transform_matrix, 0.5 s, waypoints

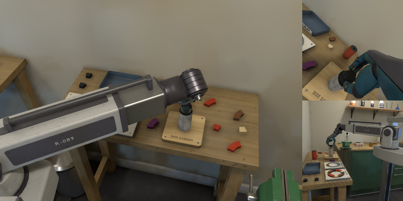R 378 -534 148, -1 -1 -100, 99 -16 0, 33, tips 17 24 122, 24 72 123, 6 71 123, -8 29 70, -16 31 60. Base. Camera -318 -426 883, 70 2 -71, 0 -100 -2
matrix: 0.163 0.987 -0.005 0.378 0.987 -0.163 -0.007 -0.534 -0.008 -0.004 -1.000 0.148; gripper: 0.033; thumb: 0.017 0.024 0.122; index: 0.024 0.072 0.123; middle: 0.006 0.071 0.123; ring: -0.008 0.029 0.070; little: -0.016 0.031 0.060
base: 0.000 0.000 0.000

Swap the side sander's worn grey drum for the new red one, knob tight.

matrix: 0.041 0.999 0.005 0.379 0.999 -0.041 0.002 -0.535 0.003 0.004 -1.000 0.149; gripper: 0.042; thumb: 0.016 0.019 0.121; index: 0.023 0.078 0.123; middle: 0.006 0.076 0.123; ring: -0.009 0.029 0.070
